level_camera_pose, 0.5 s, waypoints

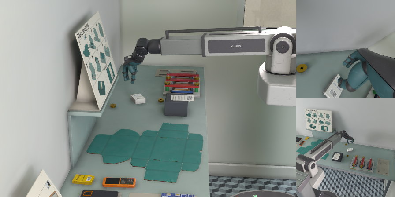R -96 821 2353, 1 100 0, -53 0 85, 42, tips 15 19 122, 23 76 123, 7 76 123, -9 31 78, -18 32 70. Base. Camera 941, 0 37 93, 100 0 0
R476705838501600500447500585042t500500500i500500500m500500500r500500500l500500500 B500500500

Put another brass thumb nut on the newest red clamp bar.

R458714819500600500445500583042r500500499l500500501
